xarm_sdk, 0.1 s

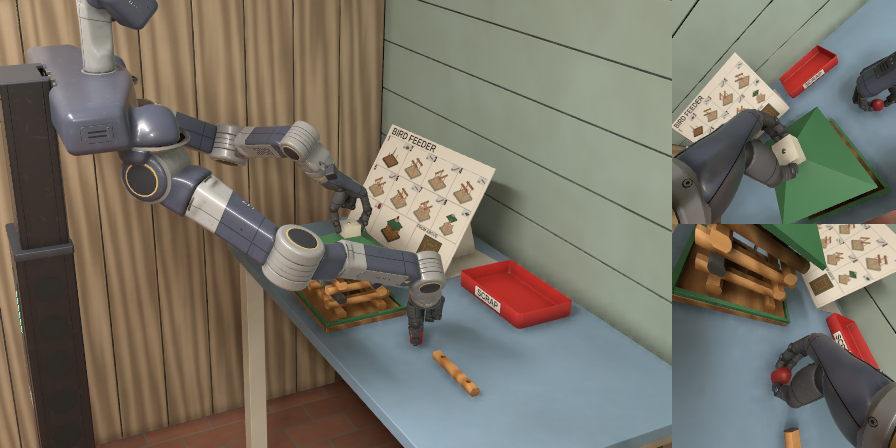R 601 -289 18, 0 0 -100, 50 86 0, 19, tips 15 29 124, 24 62 124, 7 64 125, -10 43 56, -22 41 51. L 537 -79 200, -1 0 -100, -100 -1 1, 35, tips 15 -21 124, 24 -71 125, 7 -71 125, -10 -40 58, -21 -40 52. Base. Camera -256 -1772 1021, 38 84 -40, 91 -41 1
right.set_servo_cartesian([600.9, -289.2, 17.8, -179.8, -0.2, 149.8])
right.set_gripper_position(167)
right.move_thumb(15.3, 29.2, 123.8)
right.move_index(23.7, 62.3, 124.5)
right.move_middle(6.8, 63.8, 124.6)
right.move_ring(-10.0, 43.1, 55.8)
right.move_little(-21.7, 41.5, 51.1)
left.set_servo_cartesian([536.8, -79.1, 200.3, 179.6, 0.3, -89.4])
left.set_gripper_position(307)
left.move_thumb(15.3, -21.2, 124.4)
left.move_index(24.2, -70.7, 125.2)
left.move_middle(6.8, -70.9, 125.1)
left.move_ring(-9.5, -40.3, 58.0)
left.move_little(-21.3, -40.0, 52.3)
base.move(0.0, 0.0, 0.0)

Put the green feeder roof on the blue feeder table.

right.set_servo_cartesian([600.6, -289.1, 18.1, -179.8, -0.1, 149.8])
right.set_gripper_position(34)
right.move_thumb(16.8, 45.2, 118.8)
right.move_index(22.5, 56.1, 122.6)
right.move_middle(6.2, 54.3, 120.7)
right.move_ring(-10.1, 43.4, 55.6)
right.move_little(-21.1, 40.8, 51.7)
left.set_servo_cartesian([536.5, -78.4, 227.6, 179.7, 0.3, -89.4])
left.set_gripper_position(176)
left.move_thumb(17.2, -43.1, 119.2)
left.move_index(23.0, -59.7, 122.5)
left.move_middle(6.2, -60.5, 122.0)
left.move_ring(-10.5, -41.3, 57.0)
left.move_little(-21.0, -40.2, 52.0)
base.move(-0.2, -0.2, 0.0)
